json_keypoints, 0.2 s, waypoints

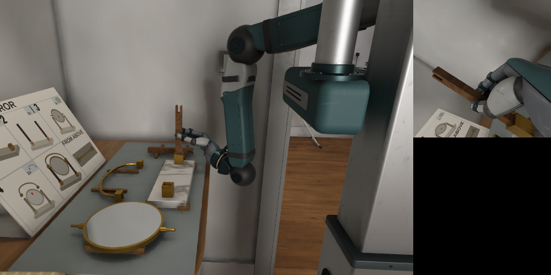R 341 463 135, -7 95 30, 100 5 6, 9, tips 15 35 124, 20 59 125, 4 59 125. Base. Camera -499 343 417, 94 4 -33, 5 -100 2
{"arm": {"points": [348.9, 348.5, 99.8, 326.3, 462.0, 134.6, 355.3, 463.6, 136.3], "thumb": [15.0, 35.3, 124.2], "index": [20.5, 59.4, 125.0], "middle": [3.8, 59.3, 125.3]}, "base": [0.0, 0.0, 0.000]}

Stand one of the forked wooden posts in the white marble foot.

{"arm": {"points": [348.5, 348.3, 97.5, 330.6, 462.1, 132.4, 350.6, 463.1, 133.5], "thumb": [15.4, 49.4, 119.3], "index": [20.1, 49.6, 121.5], "middle": [4.2, 52.8, 122.5]}}
